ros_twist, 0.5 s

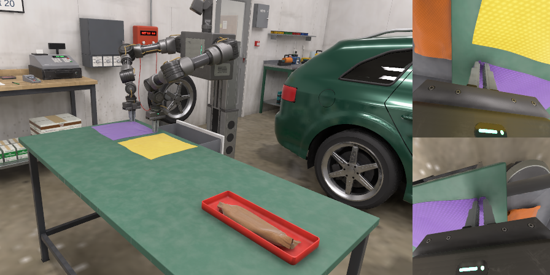R 453 -228 814, 0 5 -100, -99 -16 -1, 10. L 418 40 814, 1 -5 -100, 99 16 0, 9. Base. Camera 1237 1725 1389, -55 -77 -31, -82 57 5

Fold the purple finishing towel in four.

right_twist: {linear: {x: 0.001, y: 0.000, z: 0.000}, angular: {x: -0.01, y: 0.01, z: 0.00}}
right_gripper: {position: 0.002}
left_twist: {linear: {x: 0.001, y: 0.001, z: 0.000}, angular: {x: 0.00, y: 0.00, z: 0.00}}
left_gripper: {position: 0.009}
cmd_vel: {linear: {x: 0.000, y: 0.000}, angular: {z: 0.000}}
